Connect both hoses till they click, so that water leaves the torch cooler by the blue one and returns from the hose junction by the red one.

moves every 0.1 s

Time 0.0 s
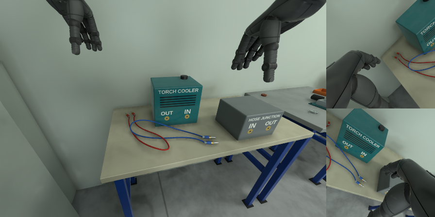C529 R548514325500600500497500600096t515488623i521606624m504606625r487607622l472604602e604507262 L447504343500600500503500400096t515512623i521394624m504394625r487393622l472396602e407502269 E498521

R500499499 L500499499
R500496498 L500496498
R500490497e499499507 L500490497e501495501
R499482496501500500500e499495510 L500481496501500500500e501489501
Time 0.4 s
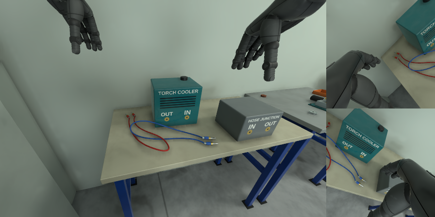C528 R548514325500600500497500600096t515488623i521606624m504606625r487607622l472604602e604509264 L447504343500600500503500400096t515512623i521394624m504394625r487393622l472396602e408503270 E498521

R499476496e498489509 L500475496e503483500
R499472497e495485508 L499472497e507480500
R500473499e495483506 L499474498e507479500
R500476500e496482504 L500476500e506479499
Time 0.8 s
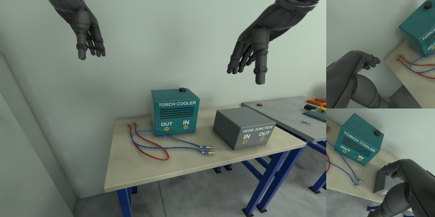C526 R548514331500600501497499600096t515488623i521606624m504606625r487607622l472604602e602515273 L447504349500600500503500400096t515512623i521394624m504394625r487393622l472396602e410506276 E498521

R500477500e496482502 L500477500e505479499
R499478500e497482502 L499477500e504480499
R499478499e497482502 L499478499e503480499
R499478499e498482501 L500479499e502480499
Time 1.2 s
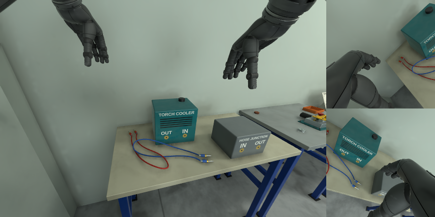C524 R548515336500600500497500600096t515488623i521606624m504606625r487607622l472604602e601517279 L446505353500600500503500400096t515512623i521394624m504394625r487393622l472396602e412508280 E498521

R500479500e498482502 L500479500e503480499
R500479500e497483502 L500479500e503480499
R500481500e497484503 L500481501e503481500
R499485500e499487504 L499485500e499484501
